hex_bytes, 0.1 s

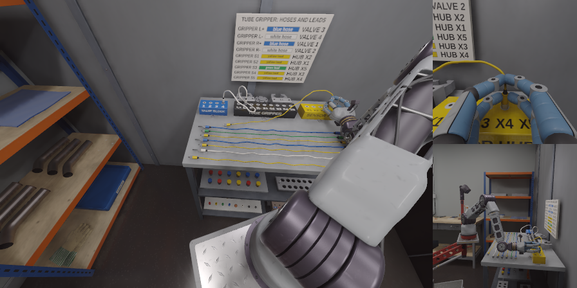R 610 408 681, 6 -5 100, 100 -5 -6, 0, tips 18 -4 146, 18 5 145, -18 11 145, -18 -11 145. Camera 500, 0 74 68, 100 0 0

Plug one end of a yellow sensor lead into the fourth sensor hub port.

8008007F0800800800CBD7FE79D7FF80087E80B80087680F80078A80E
